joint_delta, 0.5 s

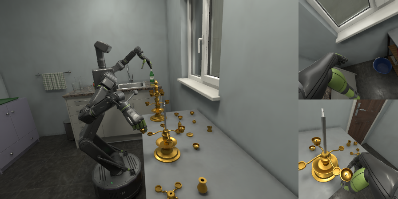R joints -45 29 83 114 53 -79 39, 136 -659 193, 32 10 -94, 25 -97 -2, 23, tips 15 19 124, 15 69 125, 7 45 63, -10 42 56, -22 42 51. L joints 103 47 -66 90 78 -99 41, 527 254 450, -9 -3 -100, -100 -3 10, 96, tips 15 12 123, 21 -106 124, 4 -106 125, -13 -107 122, -28 -104 102. Torso joints 453. Base. Camera -72 -1361 572, 33 90 -28, 93 -37 -8

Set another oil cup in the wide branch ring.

R513522475494480500522485t501513498i502487497m500500500r500499501l500500500 B500500500
